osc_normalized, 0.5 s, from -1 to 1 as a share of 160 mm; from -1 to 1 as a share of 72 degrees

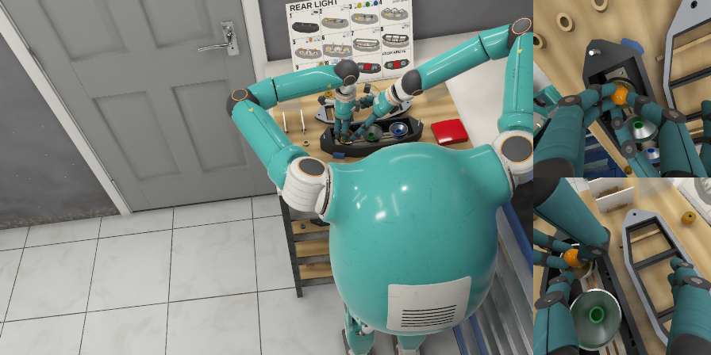R 444 45 943, 21 62 -75, 94 -33 -1, 126, tips 0 -77 144, 12 74 147, -12 74 147. L 393 95 952, -2 2 -100, 90 -44 -2, 11, tips 0 13 143, 12 -15 146, -12 -16 145. Base. Camera -637 251 2099, 61 7 -79, -5 -99 -12

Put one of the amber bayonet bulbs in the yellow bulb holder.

[-0.002, -0.003, -0.028, 0.000, 0.000, 0.000, -0.89, 0.000, 0.015, 0.011, 0.000, 0.000, 0.000, 0.000, 0.000, 0.000, -0.002, -0.001, -0.024, 0.000, 0.000, 0.000, 1.00, 0.000, 0.000, 0.000, 0.000, 0.000, 0.000, 0.000, 0.000, 0.000, 0.000, 0.000, 0.000]
